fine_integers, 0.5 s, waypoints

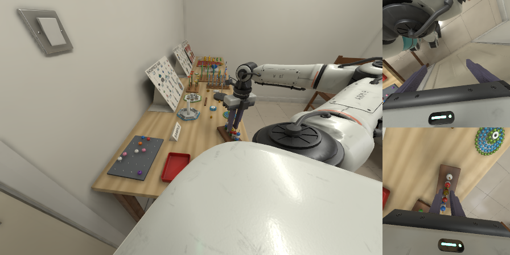R 187 -608 81, 0 0 -100, -66 -75 0, 23. L 195 285 290, 0 0 -100, 0 100 0, 128. Base. Head -60 39. Camera 113 -74 487, 39 -67 -64, -87 -50 0
18720,-60780,8105,-29379,10999,18,2310,19487,28455,28984,3,-31416,-2,12800,0,0,0,-10454,6880

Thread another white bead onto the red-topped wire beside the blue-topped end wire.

20786,-58809,14836,-29128,11610,0,2310,19463,28485,28985,2,-31418,1,12800,-2,-7,-1,-10450,6880
